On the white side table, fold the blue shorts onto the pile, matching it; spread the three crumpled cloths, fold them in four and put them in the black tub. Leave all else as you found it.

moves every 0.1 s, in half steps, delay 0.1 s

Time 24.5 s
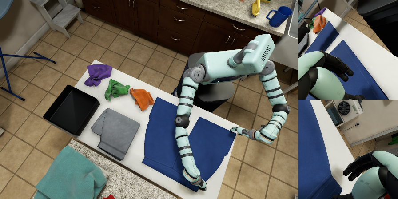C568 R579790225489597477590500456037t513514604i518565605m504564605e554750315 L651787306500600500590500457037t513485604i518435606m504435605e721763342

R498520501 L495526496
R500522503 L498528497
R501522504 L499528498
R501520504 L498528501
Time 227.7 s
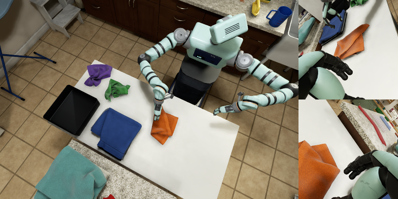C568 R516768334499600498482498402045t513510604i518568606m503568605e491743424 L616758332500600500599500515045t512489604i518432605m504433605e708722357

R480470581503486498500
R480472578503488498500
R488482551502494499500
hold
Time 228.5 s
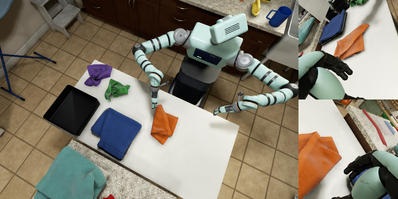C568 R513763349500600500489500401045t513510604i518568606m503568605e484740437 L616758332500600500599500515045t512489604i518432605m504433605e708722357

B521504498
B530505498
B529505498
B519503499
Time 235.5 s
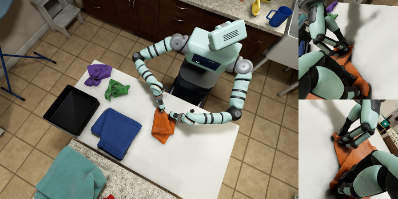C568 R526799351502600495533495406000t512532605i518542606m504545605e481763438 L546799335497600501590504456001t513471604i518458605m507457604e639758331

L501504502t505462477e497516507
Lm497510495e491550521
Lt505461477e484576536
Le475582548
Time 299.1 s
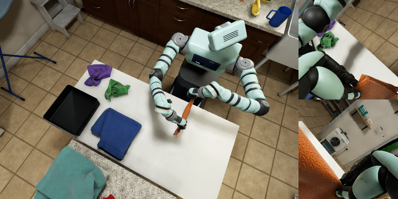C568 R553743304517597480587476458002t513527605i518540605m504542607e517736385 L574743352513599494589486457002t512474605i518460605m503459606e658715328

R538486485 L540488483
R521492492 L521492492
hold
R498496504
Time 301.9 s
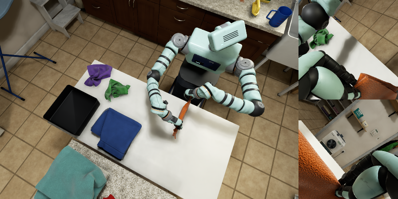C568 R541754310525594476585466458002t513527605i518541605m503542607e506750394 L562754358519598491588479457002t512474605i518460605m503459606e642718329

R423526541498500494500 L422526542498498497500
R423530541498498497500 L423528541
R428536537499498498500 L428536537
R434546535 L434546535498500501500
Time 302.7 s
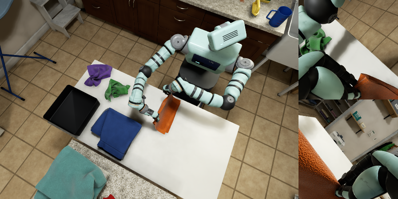C568 R513773324529592474583462460002t513527605i518541605m503542607e495763410 L533773372521597490588477458002t512474605i518460605m503459606e611729340

R456560524 L454560526
R459556525502500503500 L458558523501500504500
R460550524501500504500 L459552522
R462546520 L462546520
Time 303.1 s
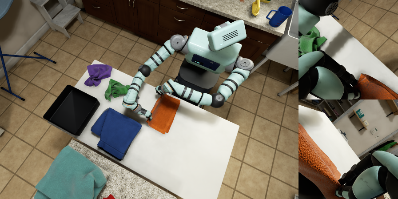C568 R502787329527593475584464459002t513527605i518541605m503542607e494767414 L523787377520598491588478457002t512474605i518460605m503459606e602738348

R465538520 L466540517
R471530518501500502500 L470534517
R484516512 L483518510
hold
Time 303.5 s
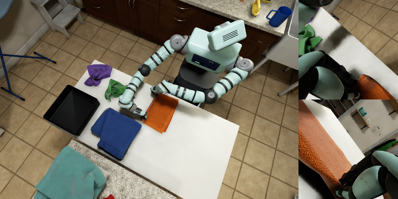C568 R494796333527593476584465459002t513527605i518541605m503542607e494768415 L515796381520598491588479457002t512474605i518460605m503459606e597743355

hold
hold
hold
hold
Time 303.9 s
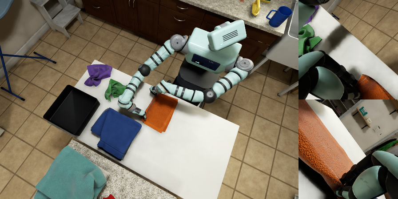C568 R494796333526593476585466459002t513527605i518541605m503542607e494768415 L515796381519598491588479457002t512474605i518460605m503459606e597743355

R504496499
R506494498 L504496499
hold
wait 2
R502496503t505540478i496474484 L501496502t506459478
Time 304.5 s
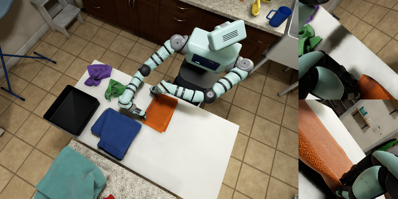C568 R494796332526593476585466459002t513527605i518541605m503542607e494768415 L515796381519598491588479457002t512474605i518460605m503459606e597743355

R500496503t503529487i498485492m500493494 L498496504t504469487i498514492m501505496
R498494504t501504498i500509501m499515501 L498494504t502494498i500491500m500487500
R496492505t500484500i500526501m500525499 L498494504t501513500i500477501m501478500
R496492505t500479500i500526500m500527499 L498492501t501518500i500475500m501474500
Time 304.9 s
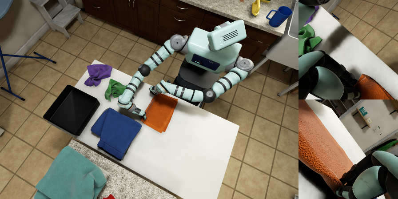C568 R494795333526593476585466459006t513528604i518545606m502548607e493767415 L514796381519598491588479457006t512473604i518455605m503453605e596743356

R496490505t500478500i500525498m502518497 L498490501t501520500i499476499m501481499
R495484506504502505500t500490499i500511498m501508498 L500484503501498504500t500510499i500489499m500491499
R495476506507502510500i500504499m501502499 L502476503503498508500t500502500m500498500
R495466506507502510500t500501500i500499500 L503466500504496509500i500501500
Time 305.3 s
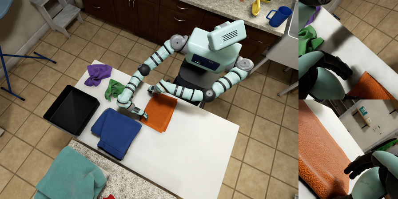C568 R492793334524594477585468458050t513508604i518571605m503570605e492766416 L513794382517598492589481458047t513491604i518431605m504431605e597742355

R493458507509502509500i500499501 L503460500504496509500
R491456509509502509500 L503460500503498508500m500501500
R493462507509504509500 L504462502503496508500
R496466508507514507500 L509466499503484508500
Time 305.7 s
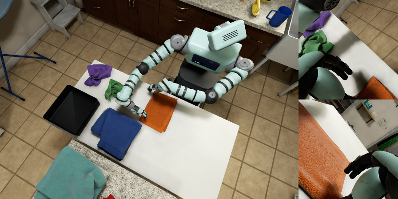C568 R489785335517597483586477455049t513509604i518570605m503570605e489760416 L513786382511599495591488459045t513489605i518432605m504432605e599739352

R500470510508524504500 L515470494501474509500
R501472514508528504500 L523472488501470509500
R505474516507528503500 L532474482502468506500
R507476520508528501500 L541478475502468506500
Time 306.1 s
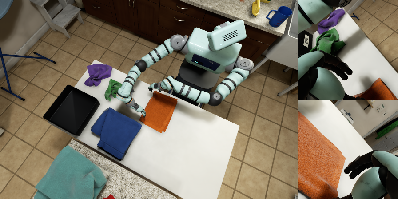C568 R488780337511599487577483439048t513509604i518570606m503570605e485760423 L516780380505600498597494478044t513489605i518432605m504432605e605734345

R508478521508528501500 L547478473502468506500
R509480523508530501500 L554480469502468506500
R511482522507528503500 L554482469501470504500
R509488516503516500500 L534488483500482503500
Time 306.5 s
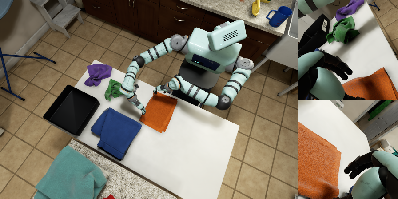C568 R490776342507599491562489422048t513509604i518570606m503570605e482758431 L526776373501600500600499502044t513489605i518432605m504432605e616729337

hold
L503498500
hold
R504496502501502502500t500497500i500503500m500503501 L503498498500498500500t500503500i500497501m500497500
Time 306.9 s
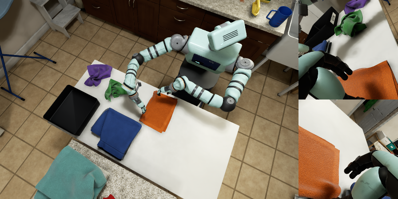C568 R490775343507599491558489420048t513509604i518570606m503570605e481759432 L529775371500600500600500507044t513489605i518432605m504432605e617728336

R509496509503512500500t500494500i500506500m500506501 L514498485501488502500t500508500i500492501m500492500
R513498515503524498500m500505500 L522500472504476502500i500493500
R516502518503530498500 L524502465504472502500
R517504520503530498500 L524504465504470502500
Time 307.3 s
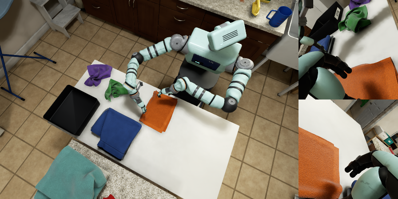C568 R492776346506600493545491411059t513504604i518575606m503575605e480759437 L532776366499600502598501522059t513496605i518425605m504425605e621728334

R516504518505530496500 L521504465502470503500
R515506517505530496500 L518506467501472502500
R515506517503530498500 L517508468503472500500
R516508515503530498500 L516508471504470502500
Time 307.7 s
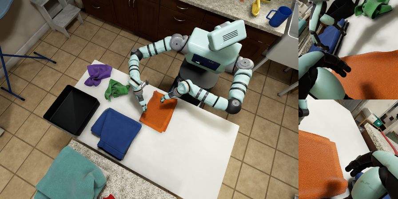C568 R495777349507600494526492404060t513503604i518576606m503575605e478758443 L535778359497600503592502540060t513497605i518425605m504425605e625727333

R515508514505530496500 L513508471502470503500
R515508514505530496500 L513508471502472503500
R514508512503530498500 L510510473504472502500
R514510512503528498500 L507510475503472500500
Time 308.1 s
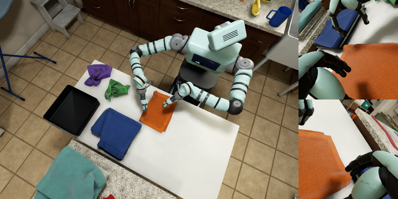C568 R497780352508600495503495400060t513503604i518576606m503575605e478757447 L538780353494600505580502559060t513497605i518425605m504425605e627728332

R514512512502526496500 L506512474501474502500
R517512513502522496500 L502514472501478502500
R518514512500520497500 L501516470501480502500
R519516509500520497500 L502516472500480503500
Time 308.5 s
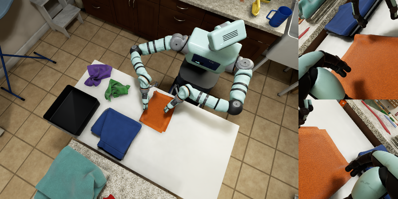C568 R500783354509599495484497401060t513503604i518576606m503575605e478757449 L538784347492600506568501573060t513497605i518425605m504425605e626729332

R517518507502520499500 L501518474500480503500
R515520507502520499500 L499520478501480502500
R510520507500518497500 L499520486501482502500
R506520505500514497500 L501520494501484502500
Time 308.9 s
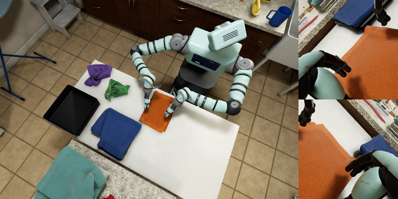C568 R503788356510599494469498405060t513503604i518576606m503575605e478759449 L537789341490599505556501583060t513497605i518425605m504425605e624732333

R504520502500508500500 L502520499e492510503
R503522500 L503522500
R504522502 L503522500
R504522502 L503522500
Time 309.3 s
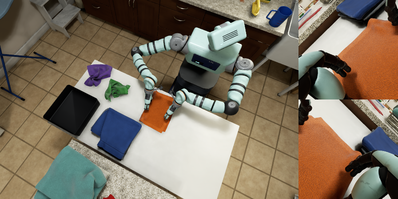C568 R504794356511599494465498407060t513503604i518576606m503575605e479763449 L537794340489599505551501586060t513497605i518425605m504425605e623735333

R501524502 L504524502
R501522502 L504522502
R503512500 L503512500
hold
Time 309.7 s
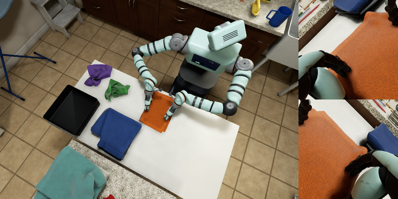C568 R504799356511599494465498406059t512503604i518576606m504575605e480765450 L537799340489599505551501586060t513497605i518425605m504424605e623738333

Rm500501501
L501502502
Rt501504500i500498500m500497501 Lt500498500i500504500m500503500
Rt501506500i500496500m500495500 Lt500496500i500506500m500505500
hold
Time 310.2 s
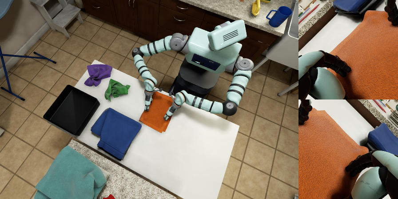C568 R504799356511599494465498406058t512504604i518575606m504574605e480765450 L537799341489599505552502586059t513497605i518426605m504425605e623738333

Rt500506500i500496500m500495500 Lt500496500i500506500m500505500
Rt500505500i500496500m500495500 Lt500495500i500505500m500505500
Rt500505500i500496500 Li500505500m500505500
Rt500505500i500496500m500495500 Lt500495500i500505500m500505500
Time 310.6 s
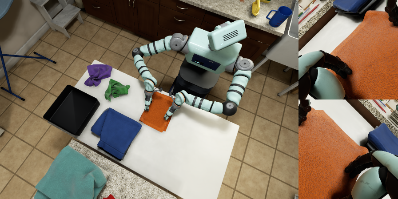C568 R504799356511599494465498406050t513508604i518571606m504570605e480765450 L537799341489599505552501586051t513495605i518432605m504430605e623738333

Rt500505500i500495500m500495500 Lt500495500i500505500m500505500
Rt500505500 Lt500495500i500505500
Ri500495500m500495500 Lt500495500i500505500m500505500
Rt500505500i500495500 Lt500495500i500505500
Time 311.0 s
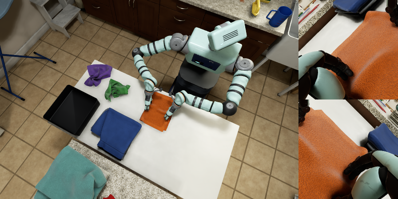C568 R504799356511599494465498406043t513511604i518567606m504566605e480765450 L537799341489599505552501586044t513492604i518437605m504434605e623738333

Ri500495500m500496500 Lt500495500i500505500m500504500
Rt500504500i500494499m500496500 Lt500495500i500505500m500504500
Rt500504500i500494500m500496501 Lt500495500i500505500m500504501
Rt500505500i500494500m500496501 Lt500495500i500505500m500504501
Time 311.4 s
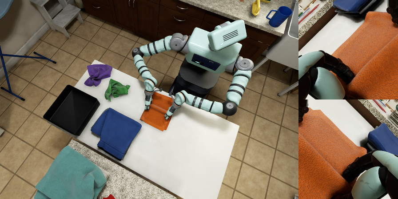C568 R504799356511599494465498406035t513514604i518561605m504562605e480765450 L537799341489599505552501586037t513489605i518442605m504438605e623738333

Rm500496500 Lt500494500i500506500m500504501
Rt500505500i500494500m500495500 Li500506500m500505500
Rt500505500i500494500m500495500 Lt500494500i500506500m500505500
Rt500505500i500493500 Lt500494500i500507500m500505500
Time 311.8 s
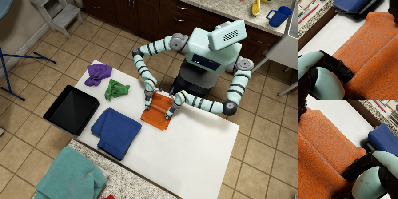C568 R504799356511599494465498406027t513517605i518556606m504557605e480765450 L537799341489599505552502586028t513485605i518447606m504443605e623738333

Rt500506500i500493499m500495500 Lt500494500i500507500m500505500
Rt500506500i500492499m499495500 Lt500494500i500507499m500505500
Rt500507499i500492499 Lt500493500i500508499m499505500
Rt500508499m500495500 Lt500492500i500508499m499505500
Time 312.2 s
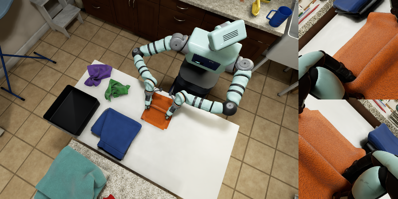C568 R504799356511599494465498406020t513519605i518550606m504553605e480765450 L537799341489599505552502586019t513482605i518453606m504448605e623738333

R501502502t500503500i500493500m500495500 Lt500496499i500507498m500505499
Rm500494500 Li500507498m500506500
Rt500511497i499492497m500496498 Lt500493498i499503499m500502499
Rt502528491i498483492m500491496 Lt501478494i498511495m500505497
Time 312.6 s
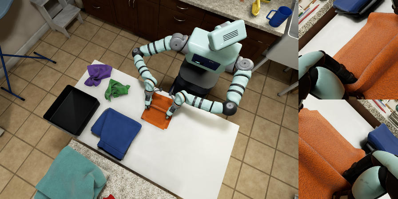C568 R504799356511599494465498406017t513519605i518546607m503551606e480765450 L537799341489599505552502586016t513482605i519457606m503451606e623738333

Rt504540482i497475486m501487493 Lt503464487i497520490m500510495
Rt504541479i498474484m501486493 Lt505456479i497525484m501513493
Ri498474485
Rt504536480 Li497526484
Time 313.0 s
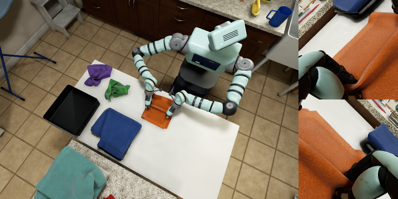C568 R504798356511599494465498406006t514527604i518544605m505546604e480765450 L537799341489599505552501586005t512474604i518458606m504456603e623738333

Rt504536480i497473485 Lt506463480m500509496
Lt506463480i496528484
Rt504537479i497472484m498488494 Li496528483m499510496
Lt506462479
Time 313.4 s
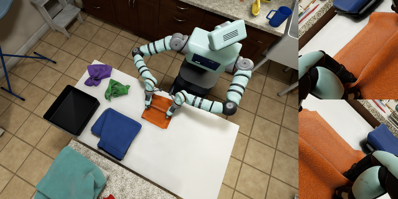C568 R504798356511599494465498407005t514527604i518543606m506546604e480765450 L537799341489599505551501586004t512473604i518457606m505456603e623738333

Rt504538479m498488494 Li495529482m500511495
Rm498488494
hold
hold
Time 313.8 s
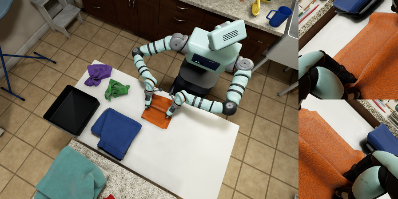C568 R504798356511599494465498407005t514526604i518543606m508545604e480765450 L537799341489599505552502586004t512474604i519458606m504456604e623738333

Lt506461478m500511494
hold
hold
hold
hold
